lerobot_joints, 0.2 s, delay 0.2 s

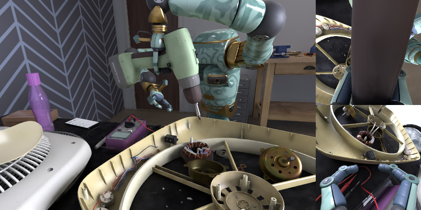R joints 102 40 -112 118 65 -11 77, 397 50 112, 23 85 -47, 89 2 46, 29, tips 0 -20 85, 0 19 85. L joints 122 33 -94 78 -70 97 -103, 479 121 254, 4 -10 -99, -86 -51 2, 0, tips 0 8 91, 0 5 94. Torso joints 257. Camera 787 506 323, -59 -75 -31, -77 63 -5
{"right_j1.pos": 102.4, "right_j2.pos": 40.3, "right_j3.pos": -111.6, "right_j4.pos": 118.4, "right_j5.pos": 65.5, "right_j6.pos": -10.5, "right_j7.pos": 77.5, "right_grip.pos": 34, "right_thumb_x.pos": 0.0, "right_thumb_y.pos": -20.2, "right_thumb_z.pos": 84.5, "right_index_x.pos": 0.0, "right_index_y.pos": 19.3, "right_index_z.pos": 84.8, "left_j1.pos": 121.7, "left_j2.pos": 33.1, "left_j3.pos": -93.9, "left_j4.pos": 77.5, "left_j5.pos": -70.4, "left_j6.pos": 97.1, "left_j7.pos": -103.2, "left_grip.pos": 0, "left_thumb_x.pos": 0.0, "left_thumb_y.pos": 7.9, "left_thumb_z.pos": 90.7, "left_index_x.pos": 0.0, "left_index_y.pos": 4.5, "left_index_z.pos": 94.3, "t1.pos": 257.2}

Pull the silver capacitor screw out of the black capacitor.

{"right_j1.pos": 107.4, "right_j2.pos": 39.3, "right_j3.pos": -116.3, "right_j4.pos": 119.3, "right_j5.pos": 61.0, "right_j6.pos": -9.5, "right_j7.pos": 68.5, "right_grip.pos": 18, "right_thumb_x.pos": 0.0, "right_thumb_y.pos": -16.3, "right_thumb_z.pos": 82.8, "right_index_x.pos": 0.0, "right_index_y.pos": 8.5, "right_index_z.pos": 81.0, "left_j1.pos": 124.2, "left_j2.pos": 31.6, "left_j3.pos": -98.3, "left_j4.pos": 70.9, "left_j5.pos": -73.2, "left_j6.pos": 106.4, "left_j7.pos": -123.8, "left_grip.pos": 0, "left_thumb_x.pos": 0.0, "left_thumb_y.pos": -15.3, "left_thumb_z.pos": 72.3, "left_index_x.pos": 0.0, "left_index_y.pos": 37.6, "left_index_z.pos": 47.2, "t1.pos": 257.9}
